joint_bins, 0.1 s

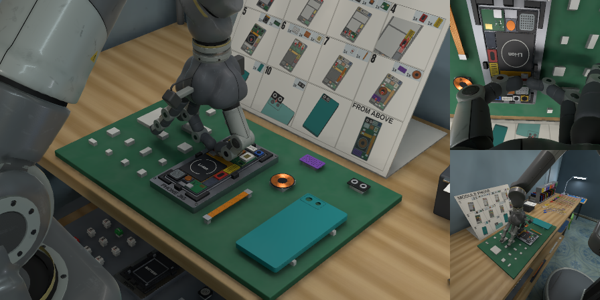R joints -7 40 27 106 -39 47 -59, 534 251 35, 0 0 -100, -9 100 0, 5, tips 0 -16 158, 30 118 163, 0 12 160, -30 118 162. Torso joints 776. Base. Camera -72 -533 692, 52 65 -55, 77 -63 -2

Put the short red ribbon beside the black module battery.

128 128 128 128 128 128 128 6 128 127 129 128 127 129 128 128 128 128 128 128 128 128 128 128
